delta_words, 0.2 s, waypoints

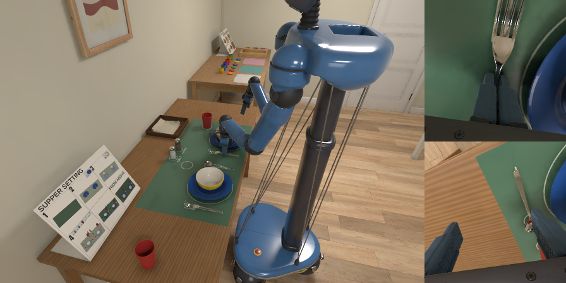R 231 818 1609, -19 97 16, -45 6 -89, 92. L 73 941 1267, 0 100 1, 24 0 97, 7. Base. Camera 1719, 0 56 83, 100 1 0

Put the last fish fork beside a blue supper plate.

R right 0 L down 1 open 15 B500500500
